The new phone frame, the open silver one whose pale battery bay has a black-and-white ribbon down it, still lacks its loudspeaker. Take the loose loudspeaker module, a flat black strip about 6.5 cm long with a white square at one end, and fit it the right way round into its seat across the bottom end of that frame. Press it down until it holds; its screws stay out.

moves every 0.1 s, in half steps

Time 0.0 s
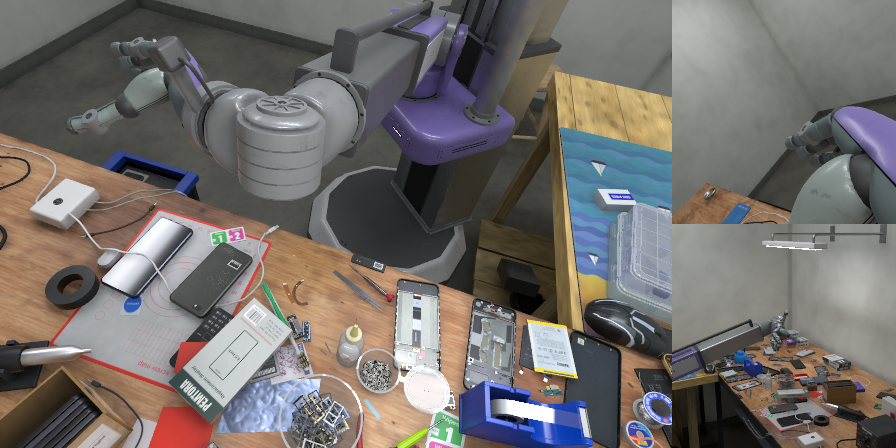C551 R447561340404528505503491600093t515490622i521603619m504605623r487605619l472601598e504560333

R501498502
Rm500499500
Ri498500500m500485501r500493502l500498501
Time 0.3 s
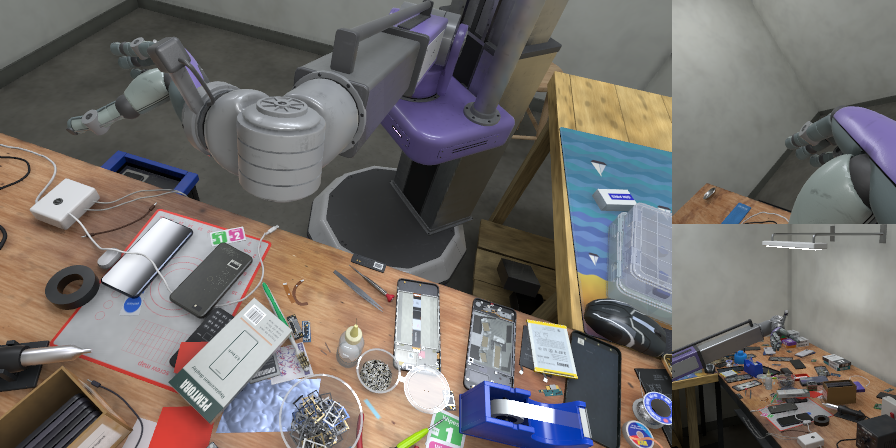C551 R447561340404528505503491600093t515490622i521603619m504604623r487605620l472601598e504560333

Ri496500500m500461494r500464501l501481507
Ri495500500m501443477r501442485l504457503
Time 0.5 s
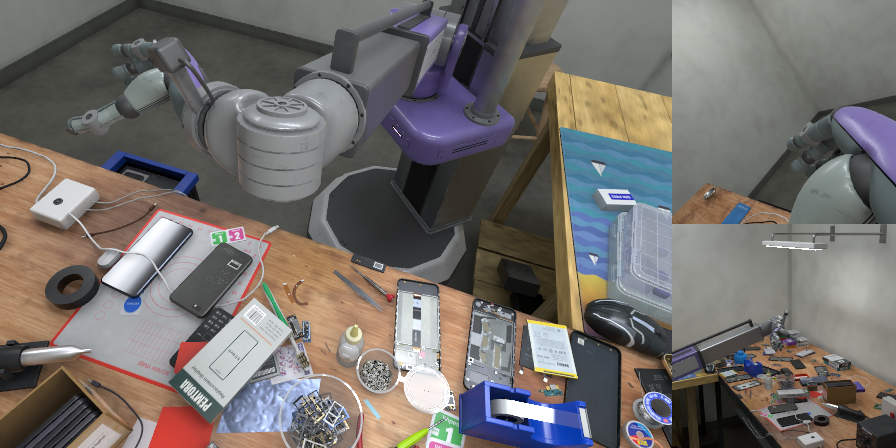C551 R447561340404528505503491600085t515490622i518603619m504576621r487581622l472589604e504560333

Rm502451466r503441464l509441481
Rm502472471r504464462l509454467
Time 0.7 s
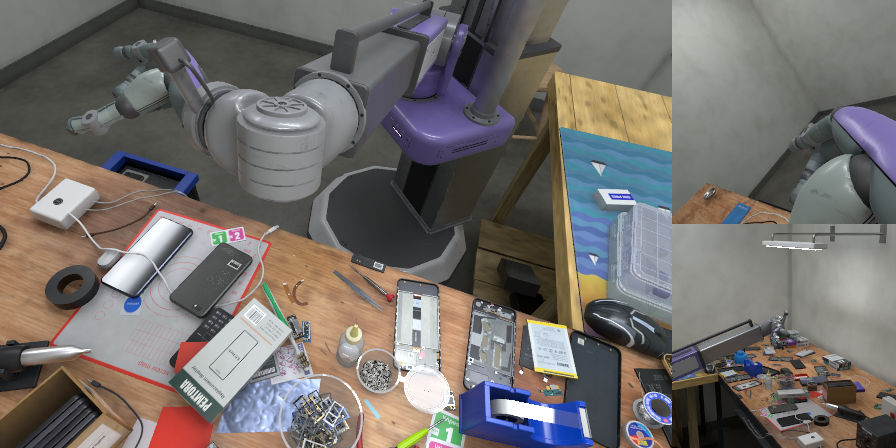C551 R447561340404528505503491600068t515490622i516603619m505542597r490539597l477546594e504560333

Rm501490485r503486474l506477471
Rm501497494l503494489
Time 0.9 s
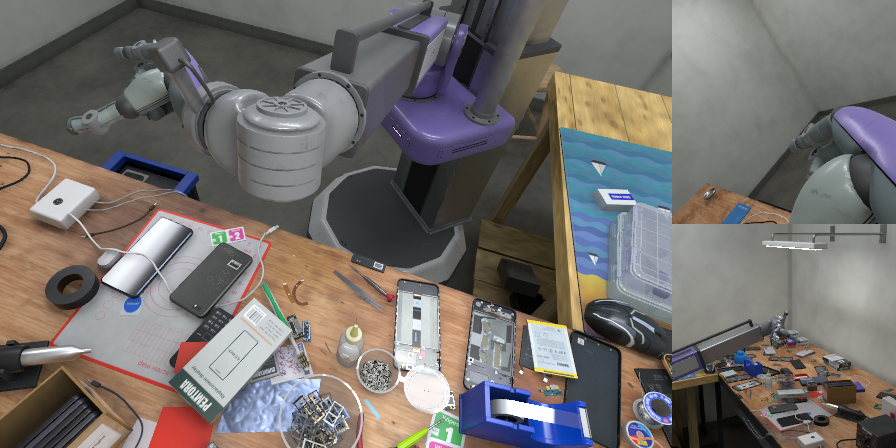C551 R447561340404528505503491600065t515490622i516603619m506537588r491532582l481534574e504560333

Rm500499498r500499494l502498495
R505498504503496498500t500504500i500497501r500499497l501499497
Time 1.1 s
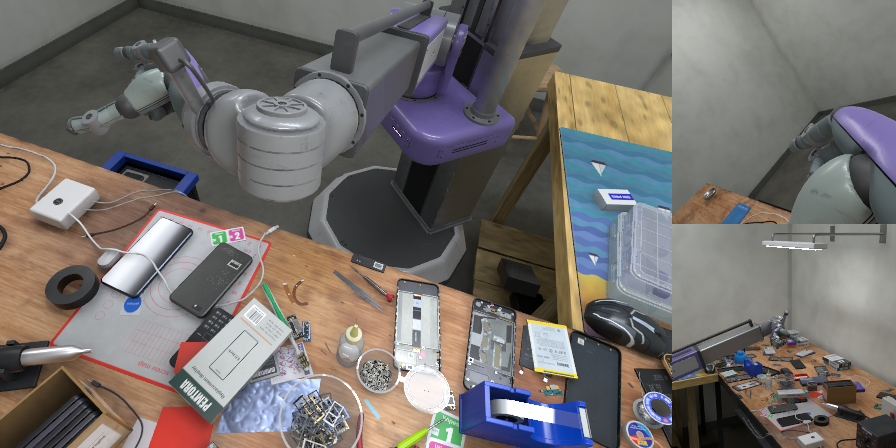C551 R447561340404528505503491600065t515490622i516603619m506536587r491532579l481533573e504560333

R514496504508490493500t500508500i499494502
R524496505515484489500t500510500i499491502
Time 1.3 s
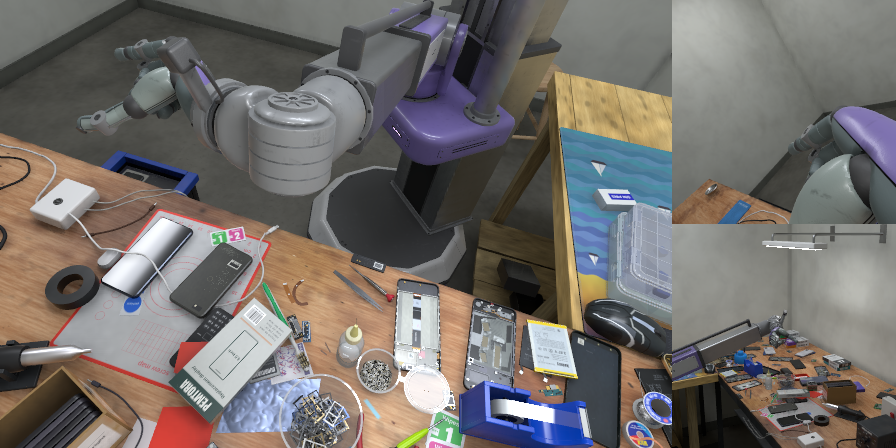C551 R449561340405531502498487599057t515496622i515599620m506536587r491531578l481532571e506559335

R528496504518482487500t500510499i499490502
R532496502518480487500t500509496i500491498
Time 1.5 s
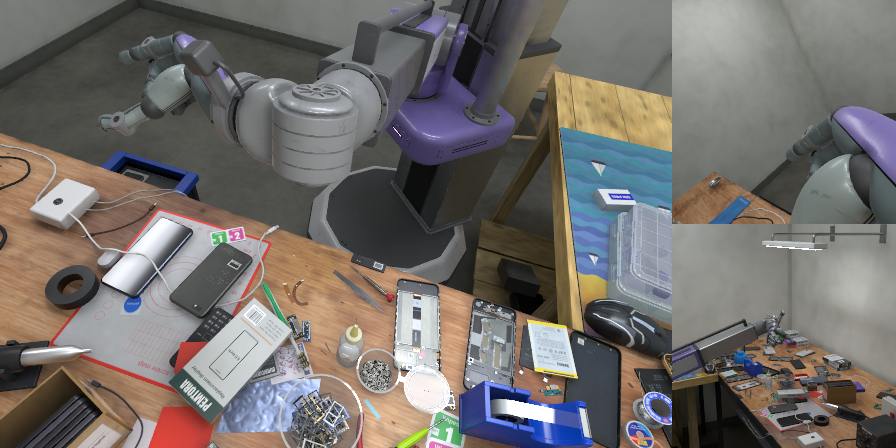C551 R452561340407536498490480597047t515502621i515592621m506536587r491531578l481532571e510559338

R533494501520476486500t500511489i500491493
R534496503522474487500t500510487i500491487
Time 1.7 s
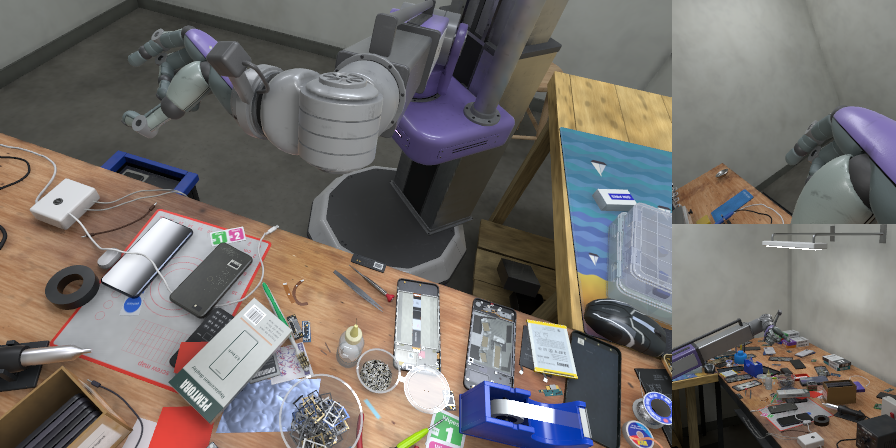C551 R456561340409541492480473594036t515510615i515586617m506536587r491531578l481532571e514559341

R535496505522474487500t501509489i501491486
R534496503523472489500t501509493i502491491
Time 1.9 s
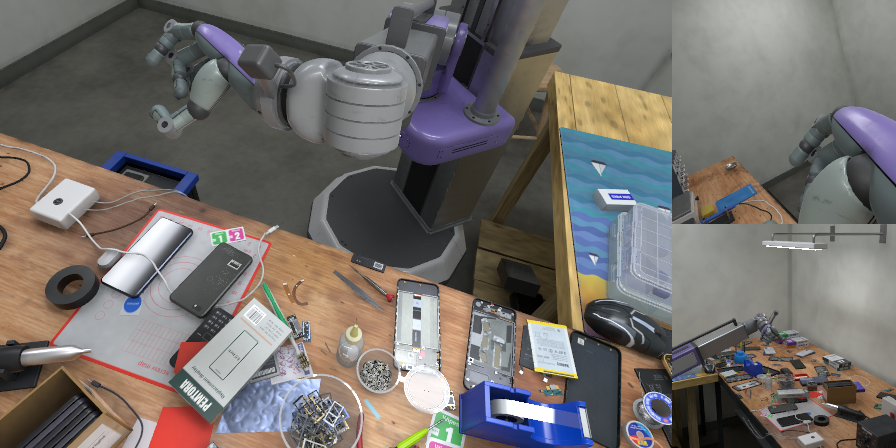C551 R460561340412546487470467589028t516516608i516579607m506536587r491531578l481532571e519558345

R533496504522472490500t502509495i502490496
R535496505522472490500t500504499i500498499m500500499r500500499l501500499
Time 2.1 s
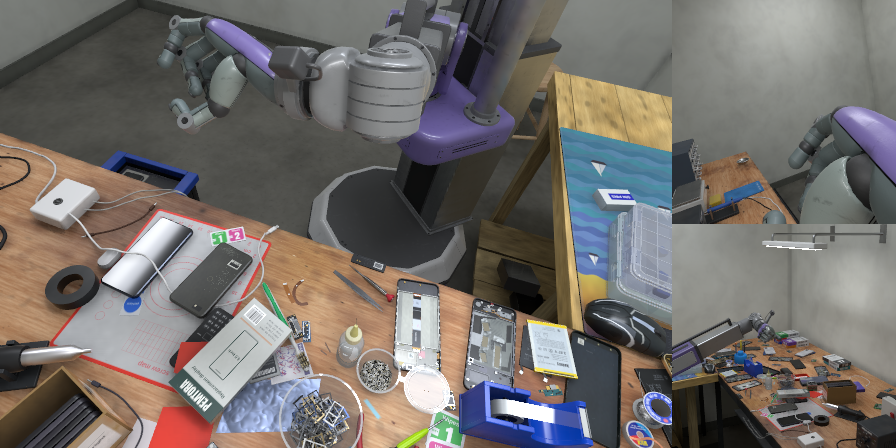C551 R462561340414549483462462584021t517520605i517575605m506536587r491531578l481532571e524558350

R535496505522472490500t501512497i502489496m500499497r500499496l501499497
R534498503521470492500t500502499i500498500m500501500r500500499l501500500
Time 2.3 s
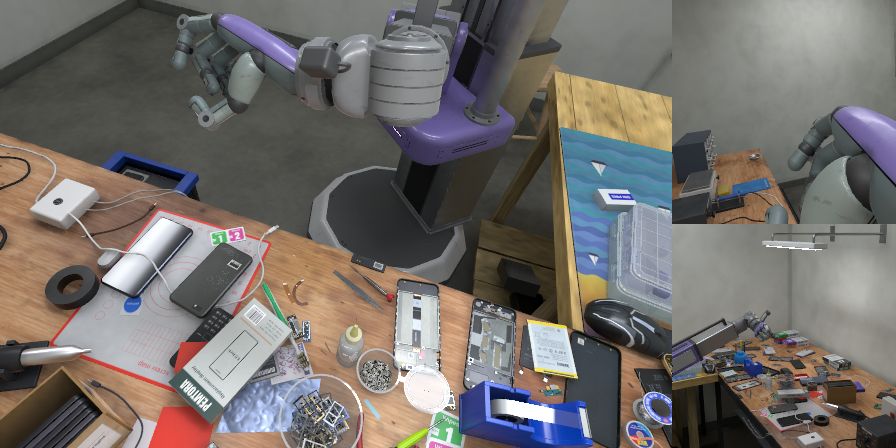C551 R467561340419555478450456574011t517527604i518570604m506536585r492531576l482532569e528557355

R533498504521470492500t501505498i501494498m500500499r500500499l501500500
R535498505521470492500t500497500i499502501m500501502r500501502l500501502
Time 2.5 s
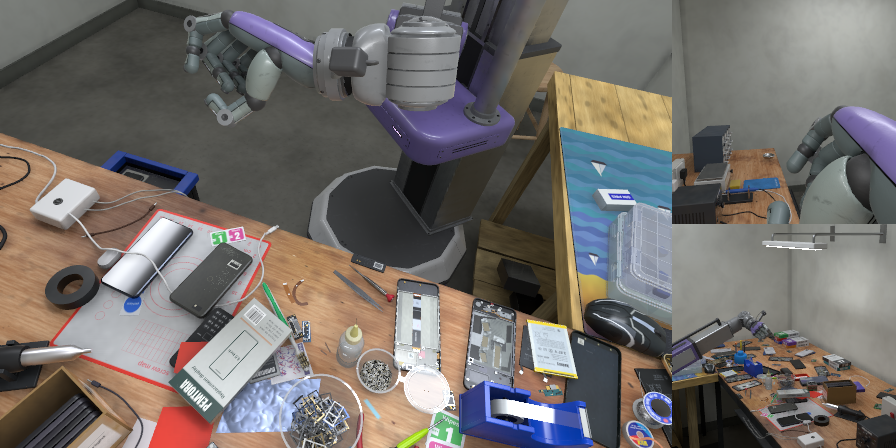C551 R471561340424559474441451564011t517527603i518569604m506536585r492531577l482532570e531556360

R535498505520470495500r500500501
R534498506520468495500
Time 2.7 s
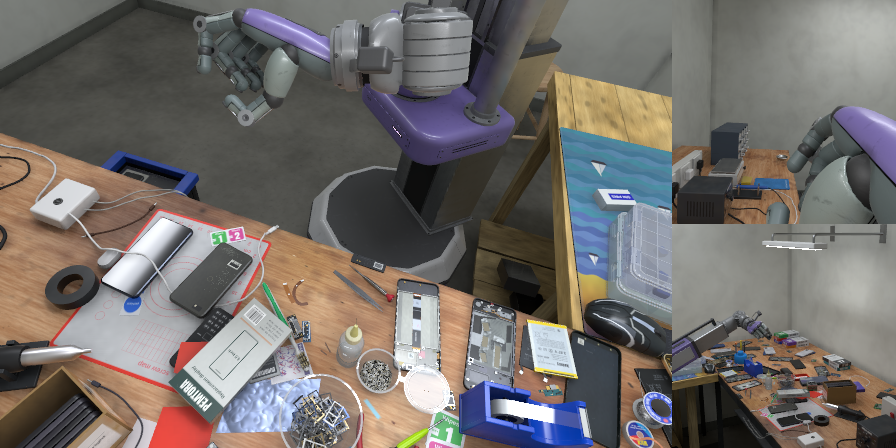C551 R475561340428562470433448553014t517525604i517570604m506536587r492531578l481532571e535556365

R534498506520468495500i500501501
R535498505519468496500
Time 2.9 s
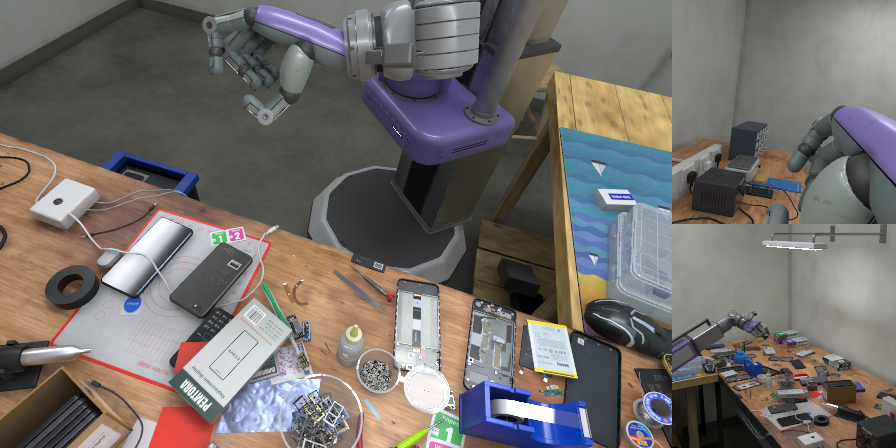C551 R479561341433566467427446541015t517525604i517571605m506537587r492531578l481532571e537555371

R535498505518468499500l501500500
R535498508518468499500
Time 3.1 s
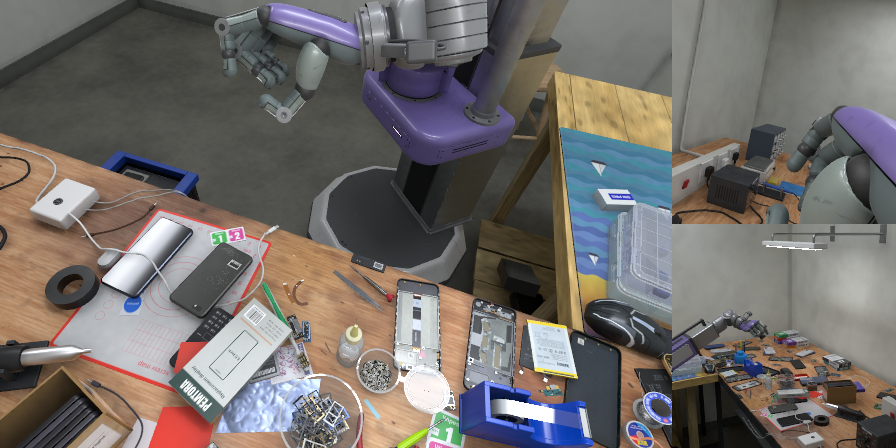C551 R482561341436568464423444531015t517525604i517571605m506537587r492531578l481532571e540555376

R536500507518466499500
R536498507518466499500
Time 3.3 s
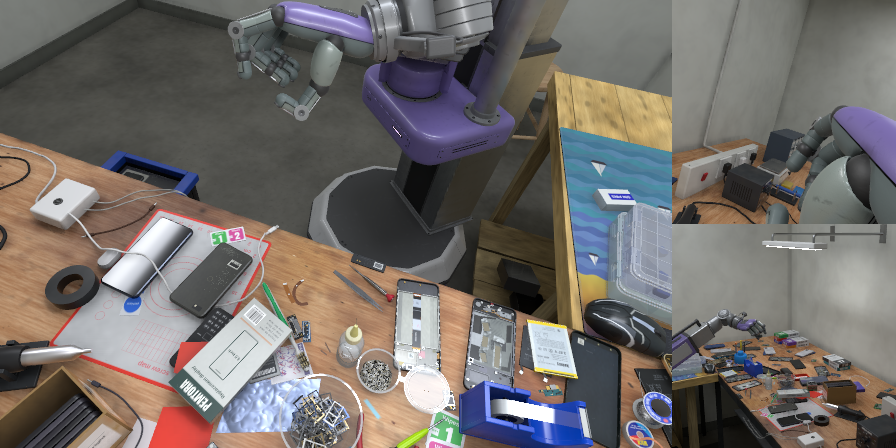C551 R487561341442571461420442514015t517525604i517571605m506537587r492531578l482532570e542554381

R534498506517468497500
R534500506518468494500
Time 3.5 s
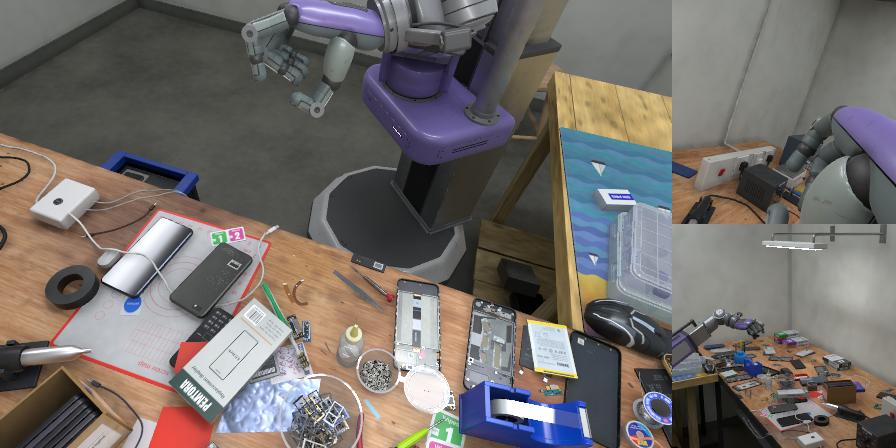C551 R491561342447575460418443501015t517525604i517571605m506537587r492531578l482532570e543553386

R534500506518468494500
R534500506519468493500
